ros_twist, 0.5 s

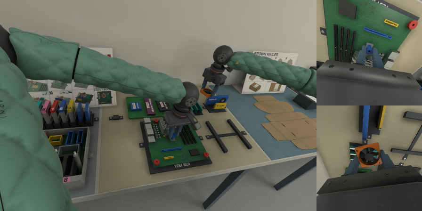R 812 -251 933, 0 0 -100, -94 -35 0, 59. L 590 13 878, -1 0 -100, -9 100 1, 19. Base. Camera 208 247 1380, 72 -27 -64, -23 -96 14

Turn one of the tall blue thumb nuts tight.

right_twist: {linear: {x: 0.000, y: 0.000, z: 0.000}, angular: {x: 0.00, y: 0.00, z: 0.00}}
right_gripper: {position: 0.053}
left_twist: {linear: {x: 0.000, y: 0.001, z: 0.000}, angular: {x: 0.00, y: 0.00, z: -0.99}}
left_gripper: {position: 0.010}
cmd_vel: {linear: {x: 0.000, y: 0.000}, angular: {z: 0.000}}
